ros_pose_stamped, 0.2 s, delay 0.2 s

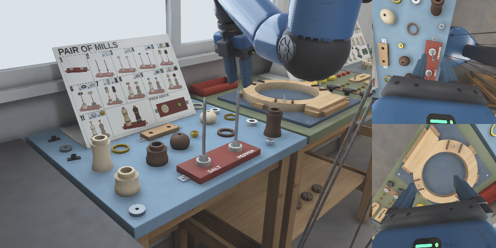R 509 -504 219, -14 10 -99, 60 80 0, 94. L 394 16 198, 0 -26 -97, -100 1 0, 36. Base. Camera -141 687 422, 68 -63 -38, -67 -74 0
right_pose: {position: {x: 0.5094, y: -0.5041, z: 0.2190}, orientation: {x: -0.313, y: -0.946, z: -0.026, w: 0.080}}
right_gripper: {position: 0.0940}
left_pose: {position: {x: 0.3935, y: 0.0162, z: 0.1984}, orientation: {x: 0.698, y: -0.704, z: 0.091, w: 0.092}}
left_gripper: {position: 0.0365}
base: {forward: 0.0000, left: 0.0000, turn_left: 0.000}

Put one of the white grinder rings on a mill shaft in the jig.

right_pose: {position: {x: 0.5581, y: -0.4275, z: 0.2240}, orientation: {x: -0.573, y: -0.800, z: -0.107, w: 0.142}}
left_pose: {position: {x: 0.4122, y: -0.0149, z: 0.2057}, orientation: {x: 0.667, y: -0.726, z: 0.114, w: 0.122}}
left_gripper: {position: 0.0595}
base: {forward: -0.0001, left: 0.0000, turn_left: 0.000}
